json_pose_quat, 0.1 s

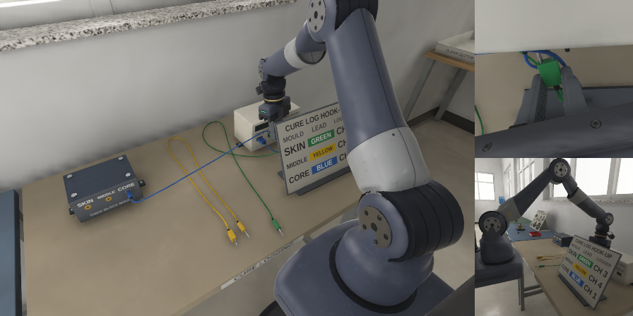R 549 -149 91, -18 -4 -98, 24 -97 -1, 19. Base. Camera -18 364 645, 64 -40 -66, -53 -85 -1
{"arm": {"position": [0.549, -0.149, 0.091], "rotation": [0.008, 0.988, 0.121, -0.091], "gripper": 0.019}, "base": [0.000, 0.000, 0.000]}

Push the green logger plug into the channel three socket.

{"arm": {"position": [0.554, -0.169, 0.084], "rotation": [-0.002, 0.998, 0.022, -0.057], "gripper": 0.000}}
